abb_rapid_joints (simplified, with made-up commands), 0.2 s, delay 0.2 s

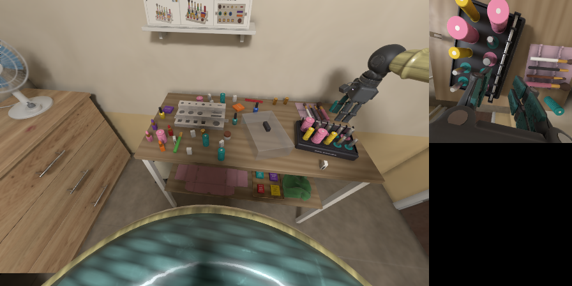R joints 127 58 48 95 -72 -79 -55, 757 -450 131, 0 1 -100, 99 -11 -1, 46. Torso joints 518. Camera 126 12 582, 63 11 -77, 18 -98 0
MoveAbsJ [126.6,57.8,47.8,95.2,-71.5,-78.8,-55.0], v10, fine, tool0;
g_MoveTo 45.5;
Set_torso [518.3];

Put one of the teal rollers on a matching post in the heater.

MoveAbsJ [119.9,50.5,49.9,77.4,-68.0,-78.7,-65.3], v400, fine, tool0;
